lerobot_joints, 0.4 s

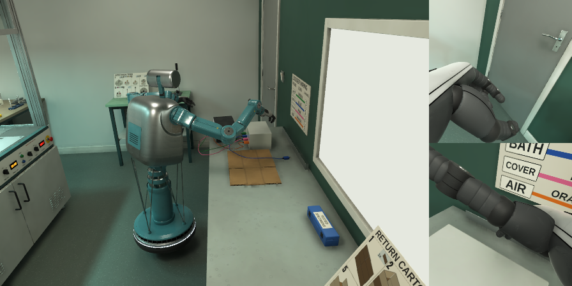R joints 62 57 -21 88 60 -72 51, 644 -421 178, 27 46 -85, 87 -50 0, 75, tips 123 4 35, 21 90 128, 4 98 125. L joints 67 84 -57 131 42 -41 119, 546 275 184, 44 -69 -58, -84 -54 0, 21, tips 15 -22 124, 15 -73 125, 6 -43 74. Torso joints 204. Base. Camera -863 -1720 867, 58 71 -39, 76 -65 -5
{"right_j1.pos": 62.0, "right_j2.pos": 57.5, "right_j3.pos": -21.4, "right_j4.pos": 87.6, "right_j5.pos": 60.4, "right_j6.pos": -72.1, "right_j7.pos": 51.0, "right_grip.pos": 78, "right_thumb_x.pos": 122.6, "right_thumb_y.pos": 4.1, "right_thumb_z.pos": 34.7, "right_index_x.pos": 21.4, "right_index_y.pos": 89.5, "right_index_z.pos": 127.9, "right_middle_x.pos": 4.3, "right_middle_y.pos": 97.8, "right_middle_z.pos": 125.3, "left_j1.pos": 67.4, "left_j2.pos": 84.4, "left_j3.pos": -56.7, "left_j4.pos": 131.0, "left_j5.pos": 41.9, "left_j6.pos": -40.9, "left_j7.pos": 118.9, "left_grip.pos": 22, "left_thumb_x.pos": 15.1, "left_thumb_y.pos": -21.6, "left_thumb_z.pos": 124.1, "left_index_x.pos": 15.5, "left_index_y.pos": -72.7, "left_index_z.pos": 125.5, "left_middle_x.pos": 6.0, "left_middle_y.pos": -43.2, "left_middle_z.pos": 74.0, "t1.pos": 204.2, "forward.pos": 0.0, "left.pos": 0.0, "turn_left.pos": 0.0}

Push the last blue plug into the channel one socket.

{"right_j1.pos": 53.3, "right_j2.pos": 62.9, "right_j3.pos": -17.3, "right_j4.pos": 95.8, "right_j5.pos": 55.3, "right_j6.pos": -69.0, "right_j7.pos": 64.6, "right_grip.pos": 58, "right_thumb_x.pos": 21.6, "right_thumb_y.pos": -3.4, "right_thumb_z.pos": 124.3, "right_index_x.pos": 15.0, "right_index_y.pos": 80.9, "right_index_z.pos": 125.3, "right_middle_x.pos": 6.3, "right_middle_y.pos": 43.8, "right_middle_z.pos": 74.3, "left_j1.pos": 67.4, "left_j2.pos": 84.5, "left_j3.pos": -56.7, "left_j4.pos": 131.0, "left_j5.pos": 41.9, "left_j6.pos": -40.9, "left_j7.pos": 118.9, "left_grip.pos": 22, "left_thumb_x.pos": 14.9, "left_thumb_y.pos": -21.4, "left_thumb_z.pos": 124.1, "left_index_x.pos": 15.7, "left_index_y.pos": -73.1, "left_index_z.pos": 125.6, "left_middle_x.pos": 5.9, "left_middle_y.pos": -43.5, "left_middle_z.pos": 73.6, "t1.pos": 204.3, "forward.pos": -0.1, "left.pos": 0.2, "turn_left.pos": 0.0}
